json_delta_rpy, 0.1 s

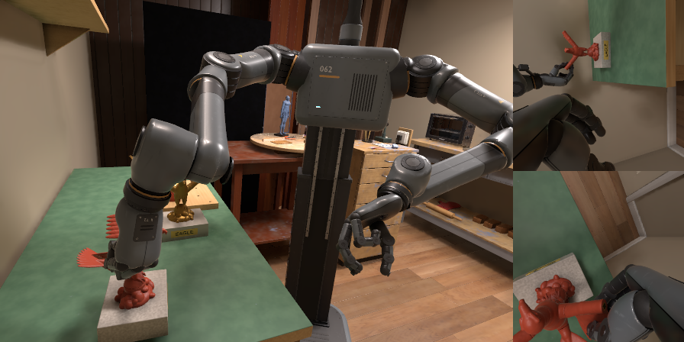R 660 -413 181, -37 -72 -59, 54 35 -77, 2, tips 17 36 123, 24 57 124, 6 53 125, -14 43 56. L 588 15 177, 76 8 -65, -9 100 1, 35, tips 17 -21 123, 26 -73 124, 6 -72 124, -13 -40 67. Base. Camera 1063 -148 476, -95 -11 -29, -13 99 7

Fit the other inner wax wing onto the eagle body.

{"right": {"grip": 0.04, "thumb": {"thumb_x": -0.2, "thumb_y": -10.9, "thumb_z": 3.1}, "index": {"index_x": 0.0, "index_y": 5.6, "index_z": 1.9}, "middle": {"middle_x": 0.0, "middle_y": 6.5, "middle_z": 2.5}}}
